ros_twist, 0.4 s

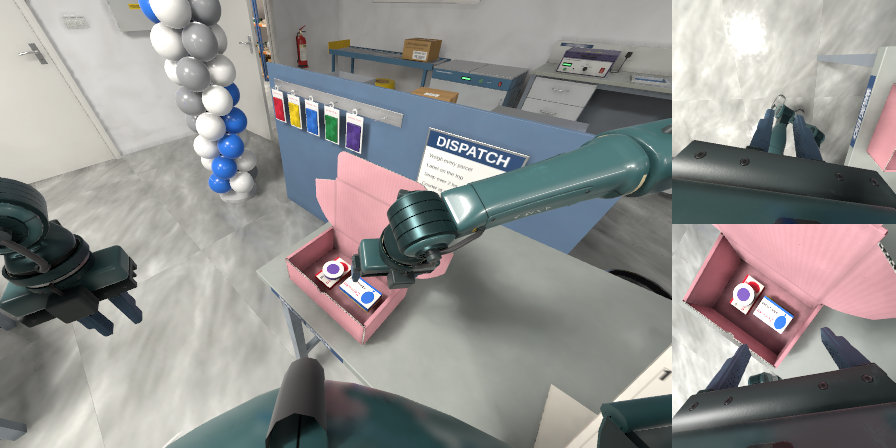R 387 -130 976, 37 -2 -93, -4 -100 1, 98. L 333 300 992, -1 0 -100, 42 -91 -1, 28. Base. Head -6 42. Camera 112 -9 1359, 74 -8 -67, -11 -99 0

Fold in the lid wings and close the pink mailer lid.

right_twist: {linear: {x: -0.005, y: -0.002, z: 0.005}, angular: {x: 0.00, y: -0.01, z: 0.07}}
right_gripper: {position: 0.098}
left_twist: {linear: {x: 0.000, y: 0.000, z: 0.000}, angular: {x: 0.00, y: 0.00, z: 0.00}}
left_gripper: {position: 0.028}
cmd_vel: {linear: {x: 0.000, y: 0.000}, angular: {z: 0.000}}
head: {pan: 0.00, tilt: 0.00}
